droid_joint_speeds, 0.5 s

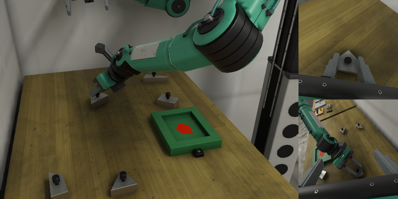R joints 29 2 -10 86 70 -97 122, 609 -17 303, -9 87 -48, 99 4 -12, 110. L joints 41 34 -85 89 13 -28 -132, 588 72 51, 55 -46 -70, -63 -77 0, 38. Torso joints 930. Camera 482 982 522, -7 -87 -49, -100 7 1

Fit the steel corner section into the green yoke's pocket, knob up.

[0.00, 0.00, 0.00, 0.00, 0.00, 0.00, 0.00, 0.00, 0.00, -0.02, -0.01, -0.05, 0.01, 0.03, 0.00, 0.73, 0.000]
